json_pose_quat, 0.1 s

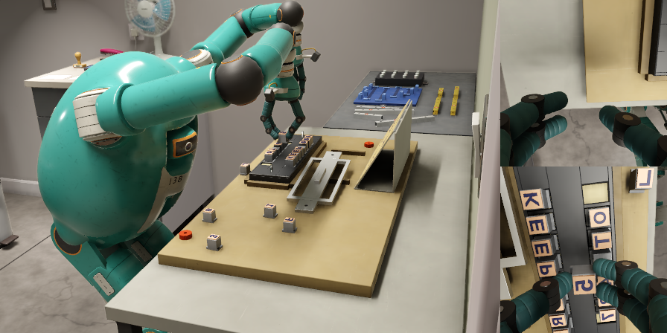R 389 84 110, -1 2 -100, -100 7 1, 16, tips 0 -17 145, 12 16 147, -12 17 146. L 339 347 137, 1 0 -100, -10 -99 0, 27, tips 0 22 145, 12 -22 146, -12 -22 146. Base. Camera 806 -1202 539, -34 87 -36, 94 35 -6
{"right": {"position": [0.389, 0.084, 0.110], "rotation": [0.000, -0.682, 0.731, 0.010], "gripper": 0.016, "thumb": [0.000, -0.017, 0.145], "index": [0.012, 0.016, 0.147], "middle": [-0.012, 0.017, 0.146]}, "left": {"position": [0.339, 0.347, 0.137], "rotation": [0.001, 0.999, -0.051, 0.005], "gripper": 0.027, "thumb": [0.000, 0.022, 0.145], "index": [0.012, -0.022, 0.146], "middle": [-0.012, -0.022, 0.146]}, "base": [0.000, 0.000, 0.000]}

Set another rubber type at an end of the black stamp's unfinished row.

{"right": {"position": [0.377, 0.142, 0.110], "rotation": [0.004, -0.692, 0.722, 0.013], "gripper": 0.002, "thumb": [0.000, -0.014, 0.144], "index": [0.012, 0.013, 0.146], "middle": [-0.012, 0.016, 0.145]}, "left": {"rotation": [0.002, 0.999, -0.051, 0.005]}}
